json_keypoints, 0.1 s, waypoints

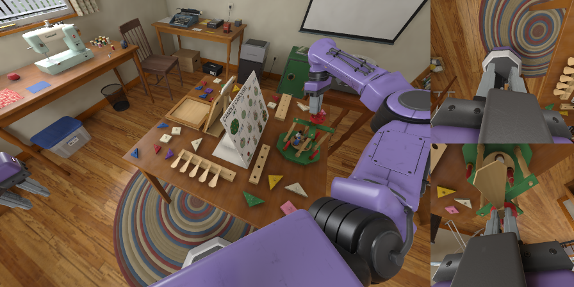R 421 -616 1002, -39 -8 -92, 19 -98 1, 11. L 400 329 1051, 0 0 -100, 50 -87 0, 27. Base. Camera 107 -29 1427, 57 -24 -79, -39 -92 0
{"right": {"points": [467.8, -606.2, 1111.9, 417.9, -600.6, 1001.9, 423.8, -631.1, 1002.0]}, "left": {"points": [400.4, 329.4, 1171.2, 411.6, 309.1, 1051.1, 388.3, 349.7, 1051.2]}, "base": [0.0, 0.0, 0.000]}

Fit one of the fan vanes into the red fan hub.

{"right": {"points": [467.8, -607.4, 1110.7, 418.3, -602.7, 1000.7, 423.2, -628.8, 1000.6]}, "left": {"points": [400.8, 330.4, 1171.1, 411.6, 309.2, 1051.2, 388.3, 349.8, 1051.1]}, "base": [0.4, 0.0, 0.001]}
